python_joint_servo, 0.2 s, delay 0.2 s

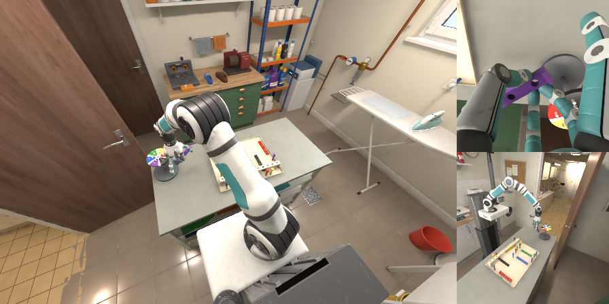R joints -22 40 91 0 49 -19, 607 222 214, 0 0 -100, 76 66 0, 17, tips 0 -16 146, 89 -29 145, 9 14 146, -8 14 146, -89 -29 145. Torso joints 842. Base. Camera 13 159 933, 58 -25 -78, -39 -92 0
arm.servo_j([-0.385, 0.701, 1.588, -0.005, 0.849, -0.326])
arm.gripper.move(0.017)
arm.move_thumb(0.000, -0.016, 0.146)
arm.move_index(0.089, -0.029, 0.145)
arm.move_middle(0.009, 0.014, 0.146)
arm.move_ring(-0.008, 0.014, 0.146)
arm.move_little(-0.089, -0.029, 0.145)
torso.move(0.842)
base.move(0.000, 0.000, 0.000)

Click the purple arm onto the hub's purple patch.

arm.servo_j([-0.561, 0.799, 1.373, 0.007, 0.969, -0.370])
arm.gripper.move(0.013)
arm.move_thumb(0.000, 0.016, 0.121)
arm.move_middle(-0.003, -0.014, 0.126)
arm.move_ring(0.004, -0.013, 0.126)
